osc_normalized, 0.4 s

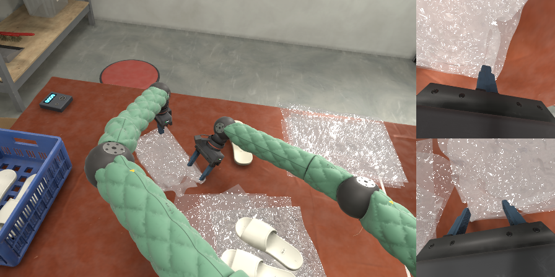R 758 479 17, -40 43 -81, 73 69 1, 72. L 928 660 35, 5 1 -100, 72 69 4, 0. Camera -11 397 1004, 69 4 -72, 13 -99 7

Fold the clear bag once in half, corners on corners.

[-0.002, -0.001, 0.000, 0.000, 0.000, -0.001, -0.30, 0.094, 0.002, -0.077, 0.000, 0.000, -0.001, 1.00]
